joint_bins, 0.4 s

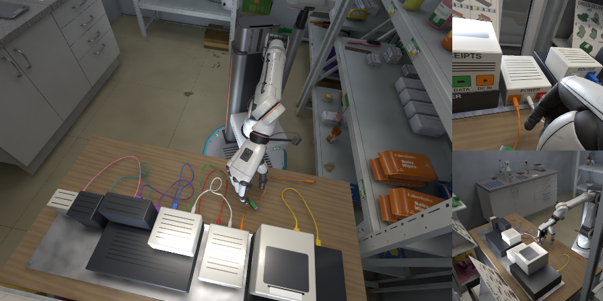R joints 25 -10 102 -24 55 32, 574 -226 84, 30 17 -94, 49 -87 -1, 38, tips 21 24 177, 21 104 178, 9 61 106, -14 57 94, -30 56 84. Torso joints 175. Base. Camera 854 -434 810, -54 18 -82, 24 97 5

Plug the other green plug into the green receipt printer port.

130 126 131 130 126 126 26 128 139 128 128 119 128 128 128 128 128 128 128 128 128 128 128 128 128 128
